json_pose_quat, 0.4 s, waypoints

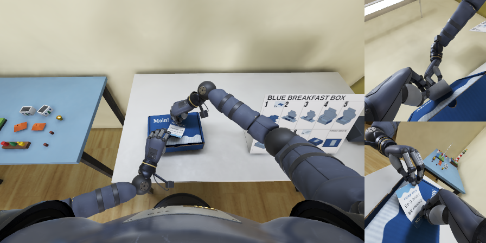R 499 17 88, -10 5 -99, -2 100 5, 0, tips 14 57 118, 21 45 123, 4 44 121, -12 47 120, -27 53 110. L 422 65 119, 84 -29 -47, -44 15 -88, 0, tips 16 -44 122, 21 -54 125, 4 -55 125, -12 -51 122, -28 -53 109. Base. Head 0 58. Camera 116 0 725, 52 0 -85, 0 -100 0
{"right": {"position": [0.499, 0.017, 0.088], "rotation": [0.050, 0.011, -0.998, -0.025], "gripper": 0.000, "thumb": [0.014, 0.057, 0.118], "index": [0.021, 0.045, 0.123], "middle": [0.004, 0.044, 0.121], "ring": [-0.012, 0.047, 0.120], "little": [-0.027, 0.053, 0.110]}, "left": {"position": [0.422, 0.065, 0.119], "rotation": [0.300, -0.499, 0.697, -0.419], "gripper": 0.000, "thumb": [0.016, -0.044, 0.122], "index": [0.021, -0.054, 0.125], "middle": [0.004, -0.055, 0.125], "ring": [-0.012, -0.051, 0.122], "little": [-0.028, -0.053, 0.109]}, "base": [0.000, 0.000, 0.000], "head": [-0.001, 1.021]}

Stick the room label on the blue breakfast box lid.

{"right": {"position": [0.505, -0.034, 0.097], "rotation": [0.056, -0.047, -0.997, -0.019], "thumb": [0.020, 0.080, 0.102], "index": [0.019, 0.028, 0.113], "middle": [0.005, 0.039, 0.119], "ring": [-0.013, 0.052, 0.122], "little": [-0.027, 0.054, 0.110]}, "left": {"position": [0.424, 0.064, 0.118], "rotation": [0.299, -0.499, 0.697, -0.419], "thumb": [0.017, -0.057, 0.117], "index": [0.021, -0.045, 0.121], "middle": [0.004, -0.050, 0.123], "ring": [-0.012, -0.050, 0.122], "little": [-0.027, -0.053, 0.109]}, "head": [0.001, 1.020]}
